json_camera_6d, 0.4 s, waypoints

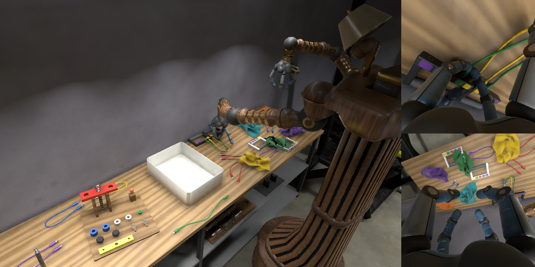R 538 -322 1816, -4 80 60, -96 -20 20, 60, tips 0 -40 179, 40 0 179, 0 39 179, -39 0 179. L 130 25 2095, -14 88 45, 68 42 -61, 163, tips 0 149 154, 11 9 178, 0 -34 132, -12 9 179. Base. Camera 1170, 5 -84 -54
{"right": {"position": [0.538, -0.322, 1.816], "rotation": [-0.284, 0.572, -0.770, -0.958, -0.201, 0.204], "gripper": 0.060, "thumb": [0.000, -0.040, 0.179], "index": [0.040, 0.000, 0.179], "middle": [0.000, 0.039, 0.179], "ring": [-0.039, 0.000, 0.179]}, "left": {"position": [0.130, 0.025, 2.095], "rotation": [0.725, -0.222, 0.652, 0.676, 0.416, -0.609], "gripper": 0.163, "thumb": [0.000, 0.149, 0.154], "index": [0.011, 0.009, 0.178], "middle": [0.000, -0.034, 0.132], "ring": [-0.012, 0.009, 0.179]}, "base": [0.000, 0.000, 0.000]}

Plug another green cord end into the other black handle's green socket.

{"right": {"position": [0.537, -0.322, 1.817], "rotation": [-0.284, 0.571, -0.770, -0.958, -0.200, 0.205], "gripper": 0.060, "thumb": [0.000, -0.040, 0.178], "index": [0.040, 0.000, 0.179], "middle": [0.000, 0.039, 0.178], "ring": [-0.040, 0.000, 0.179]}, "left": {"position": [0.122, 0.022, 2.100], "rotation": [0.723, -0.222, 0.654, 0.675, 0.428, -0.601], "gripper": 0.164, "thumb": [0.000, 0.149, 0.154], "index": [-0.005, -0.003, 0.168], "middle": [0.000, -0.034, 0.132], "ring": [0.005, -0.004, 0.169]}, "base": [0.000, 0.000, 0.000]}
